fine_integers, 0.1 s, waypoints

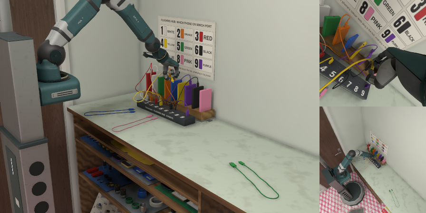R 681 -22 210, 6 -3 -100, 100 -2 6, 2, tips 19 35 107, 19 58 108, 7 45 63. Base. Camera -550 -1573 732, 56 76 -32, 80 -60 -1
68137,-2229,21050,21997,21548,274,158,1866,3452,10685,1910,5754,10784,673,4467,6312,0,0,0

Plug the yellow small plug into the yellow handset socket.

72697,747,22112,22016,21595,314,59,1878,4187,10297,2035,4888,10293,669,4466,6367,0,0,-3
